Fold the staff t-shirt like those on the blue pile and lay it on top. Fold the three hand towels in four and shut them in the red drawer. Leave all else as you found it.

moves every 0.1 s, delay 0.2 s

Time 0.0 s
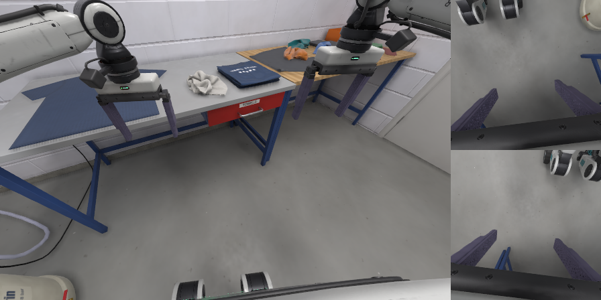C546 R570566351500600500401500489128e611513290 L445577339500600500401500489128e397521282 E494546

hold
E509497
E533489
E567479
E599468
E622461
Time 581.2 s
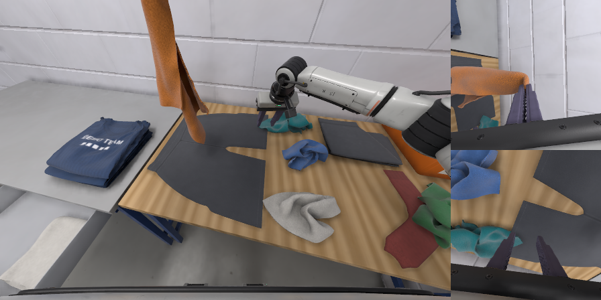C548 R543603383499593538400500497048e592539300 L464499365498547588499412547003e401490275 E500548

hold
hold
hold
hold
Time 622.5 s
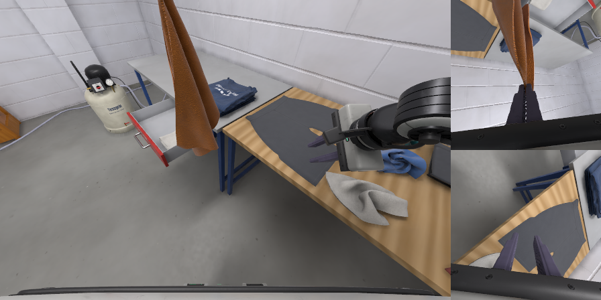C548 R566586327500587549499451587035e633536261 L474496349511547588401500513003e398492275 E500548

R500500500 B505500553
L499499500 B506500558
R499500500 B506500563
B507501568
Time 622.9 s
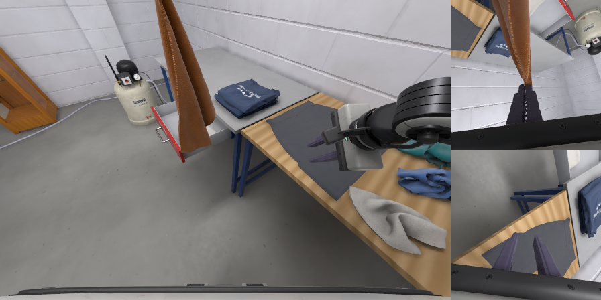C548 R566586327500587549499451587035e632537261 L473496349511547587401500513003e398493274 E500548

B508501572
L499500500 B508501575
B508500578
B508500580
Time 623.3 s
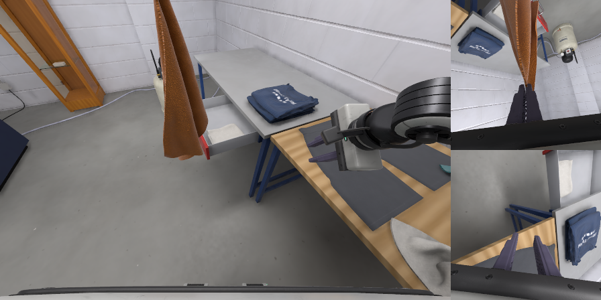C548 R566586327500587549499451587035e633537261 L473496349511547588401500513003e398493274 E500548

B508501582
R499499500 L499500500 B509501582
B509501582
R500500500 B508500581
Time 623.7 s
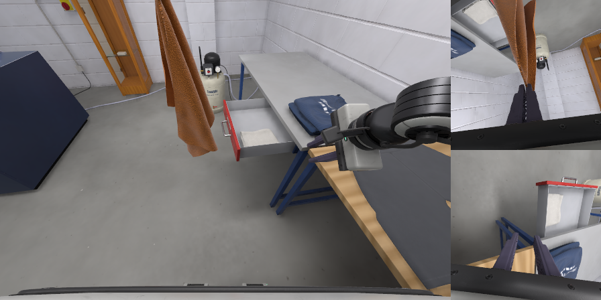C548 R566586327500587549499451587035e631537266 L473496349511547588401500513003e396493271 E500548

B508500579
B508501577
B508501574
B507501570
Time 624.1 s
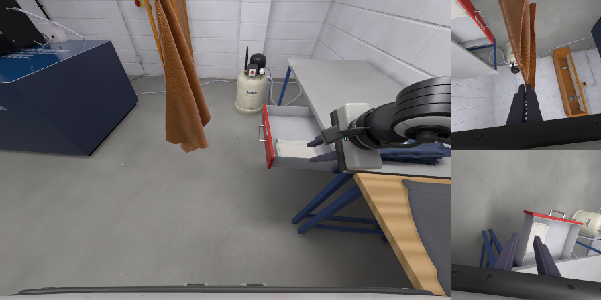C548 R566586327500587549499451587035e632537261 L473496349511547587401500513003e397493274 E500548

L501500499 B507500566
B506500561
B506500556
B505500550
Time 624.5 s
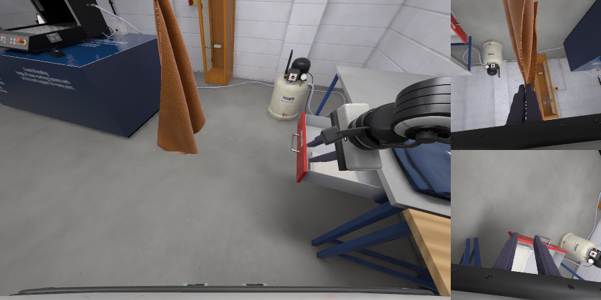C548 R566586327500587549499451587035e633537261 L473496349511547587401500513003e398493274 E500548

B505500543
R501500499 B504500536
B503500529
L501500500 B502500522
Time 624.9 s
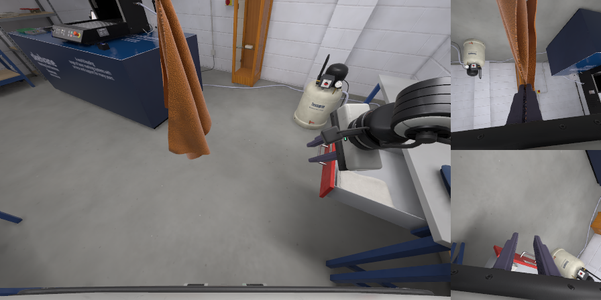C548 R566586327500587549499451587035e633537261 L473496349511547587401500513003e398493274 E500548

L501499500 B502500515
R501500500 B501500507
R501500500 L501500500 B502500500
B507500496
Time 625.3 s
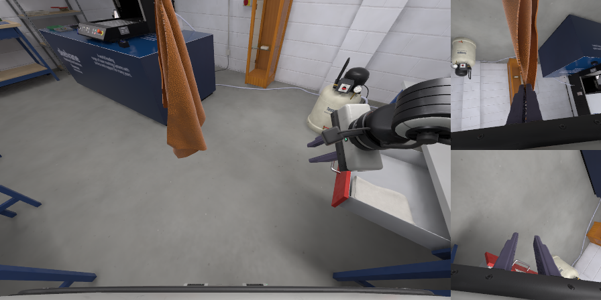C548 R566586327500587549499451587035e633537261 L473496349511547587401500513003e398492274 E500548

B514500492
B522500489
B529500485
B534500482
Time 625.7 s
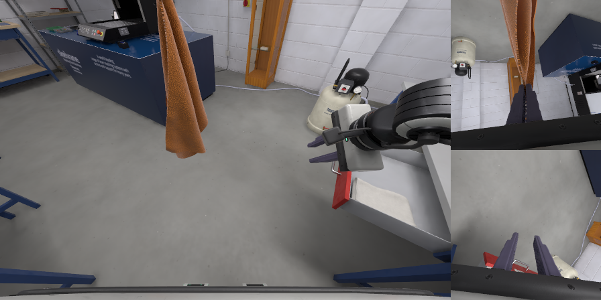C548 R566585327500587550499450587035e633537261 L474496349511547588401500513003e398492275 E500548

B540499479
R501500500 L501500501 B546499476
B551499473
B555498470
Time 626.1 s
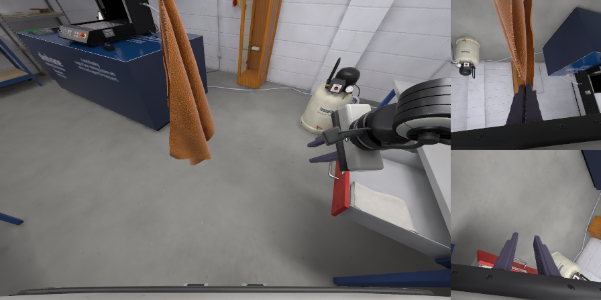C548 R566585327500587550499450587035e633537261 L474496349511547588401500513003e398492275 E500548

B559498468
B562498466
L500500501500501500500 B566498465
B568498463
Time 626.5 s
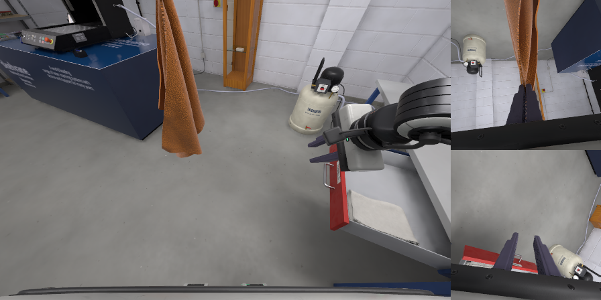C548 R566585327500587550499450587035e633537261 L474496349511547588401500512003e398492275 E500548

B570498462
L501500500 B571497462
B571497462
B571497462
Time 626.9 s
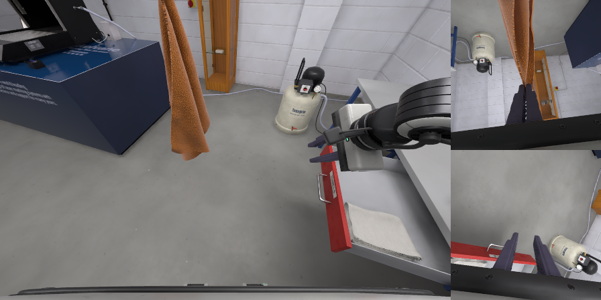C548 R566585327500587550499450587035e633537260 L474496349511547587401500513003e398493275 E500548

B570498462
B568498463
B566498464
B563498466
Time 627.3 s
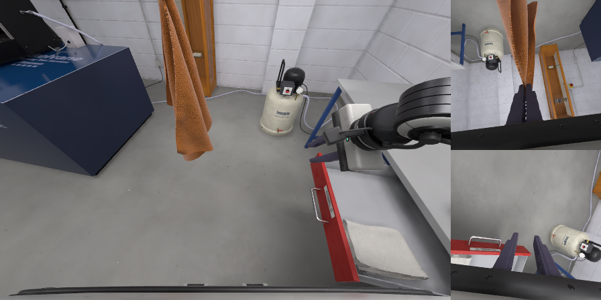C548 R566586327500587549499451587035e634537262 L474496349511547587401500513003e399492280 E500548

B560498468
B556498470
B551499473
B546499475
